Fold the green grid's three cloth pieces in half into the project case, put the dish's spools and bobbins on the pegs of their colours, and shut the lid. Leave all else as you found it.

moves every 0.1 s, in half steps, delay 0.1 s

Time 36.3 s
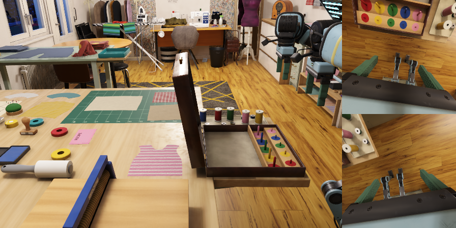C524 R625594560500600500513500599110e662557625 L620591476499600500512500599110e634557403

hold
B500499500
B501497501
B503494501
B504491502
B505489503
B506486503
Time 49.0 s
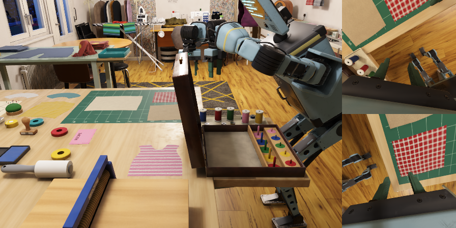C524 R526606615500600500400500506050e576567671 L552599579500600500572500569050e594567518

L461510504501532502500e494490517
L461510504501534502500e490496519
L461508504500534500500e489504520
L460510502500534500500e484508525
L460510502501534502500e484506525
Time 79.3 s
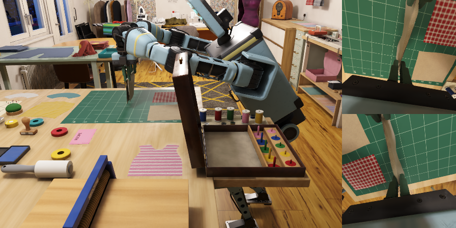C524 R459600613500600500401500510007e519566661 L455601579500600500599500490006e519569536

B436511491
B434511490
B432511490
B432511491
B432511491
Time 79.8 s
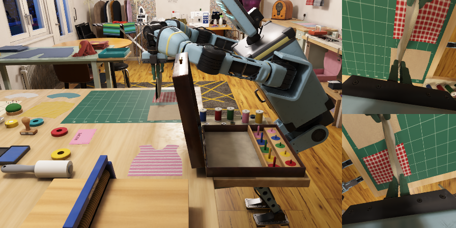C524 R496599612500600500401500514007e558566658 L491601579500600500599500486006e553569534

B434510491
B437510491
B441510491
B445509492
B451507493
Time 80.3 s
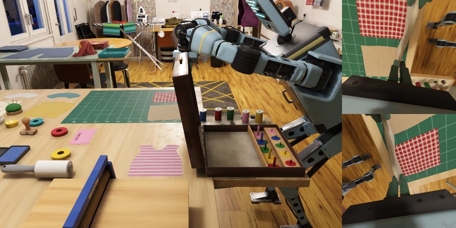C524 R531599611500600500402500517007e593566655 L525601578500600500598500483006e584569531

B457506494
B464506495
B472505496
B480503497
B488502498
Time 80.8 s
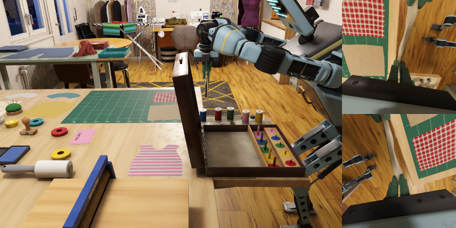C524 R550599609500600500402500519007e610566653 L544600576500600500598500481006e599569529

hold
hold
hold
R501496506499498503500 L505496504499498503500
R509488511501498506500 L513488511501498506500
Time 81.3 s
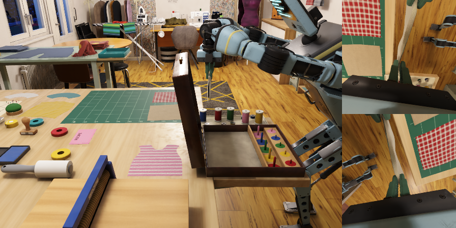C524 R553600609500600500402500519007e613566652 L546601576500600500598500481006e602569528

R511478519502496512500 L518478520502496512500
R514474524503494517500 L523474524503494517500
R517470530502494520500 L527472526502494520500
R517470530502494520500 L525470527504494519500
R517470530503494517500 L525470527503494517500
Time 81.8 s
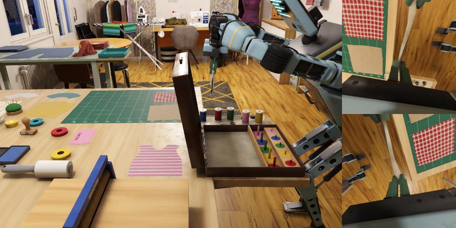C524 R556594615487599501402487515007e614562667 L551595581487599502598513485006e604566524

R516472528503494517500 L527472526503494517500
R516470528503494517500 L527470526501494518500
R516470528503494517500 L524470526503494517500
R512478521501494513500e516482537 L518478520502496512500
R506486515500496509500 L511486512500496509500
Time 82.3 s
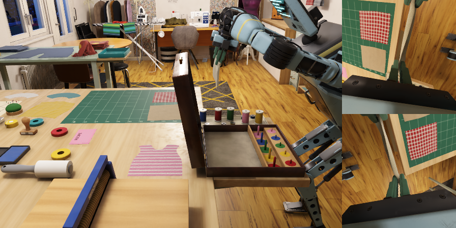C524 R561586623470595503405470509007e618557682 L558587589470595503595530491006e606561523

R502494508 L506496506500498504500
R501498502 L501500502
hold
hold
hold
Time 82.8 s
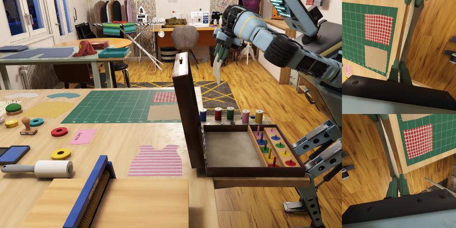C524 R562584625466594502406466507007e619555685 L559585591466594503594534493006e606560523

B499501500
B500503500
R499500498501500502500 B501506500
B501509500
B501511500
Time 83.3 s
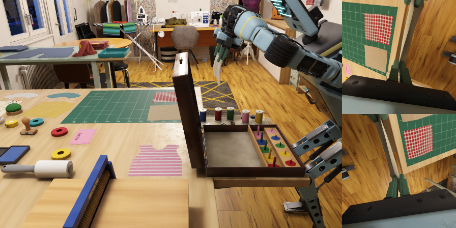C524 R561584623466594503406466507007e619555683 L559585589466594503594534493006e606560520

R502500499 B501513500
B501515500
B502518500
B502520500
B502522500
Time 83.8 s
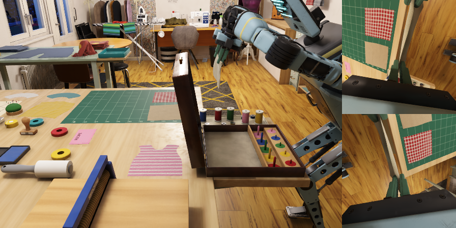C524 R560584615466594503406466507007e617555674 L558585581466594503594534493006e604560511

B502524500
B503526500
B503528500
B503530500
B503531500
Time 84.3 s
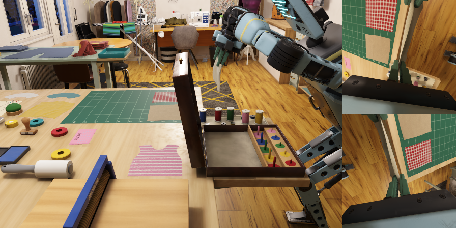C524 R557584600466594503406466507007e615555659 L555585567466594503594534493006e602560497

B503532500
B503533500
B504535499
B504537499
B504538500
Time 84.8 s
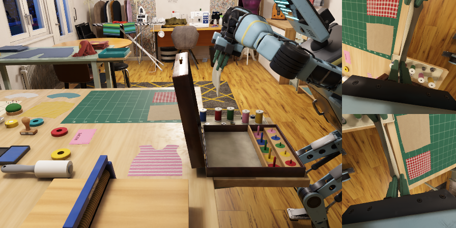C524 R555584584466594503406466507007e612555645 L552585551466594503594534492006e599560482

B503538501
B503538500
B504539500
B504539500
B504540500
